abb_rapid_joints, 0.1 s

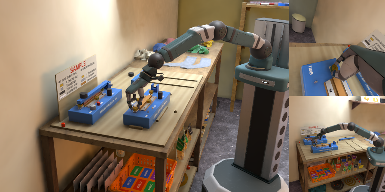R joints 15 62 53 27 10, 811 -182 97, 5 10 -99, 92 -40 0, 8, tips 9 30 124, 15 62 125, 6 45 63. Torso joints 642. Base. Camera 1691 869 701, -62 -69 -37, -75 66 1
MoveAbsJ [15.2,62.4,53.0,27.1,10.3], vmax, fine, tool0;
g_MoveTo 8.3;
Set_thumb [9.0,30.2,123.6];
Set_index [15.4,61.7,124.7];
Set_middle [6.1,45.3,62.6];
Set_torso [642.1];
Set_base [0.0,0.0,0.0];

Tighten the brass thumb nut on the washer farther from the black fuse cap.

MoveAbsJ [15.7,61.3,55.5,25.0,17.9], vmax, fine, tool0;
g_MoveTo 0.0;
Set_thumb [20.0,52.2,116.5];
Set_index [18.4,43.7,118.0];
Set_middle [6.1,45.3,62.5];
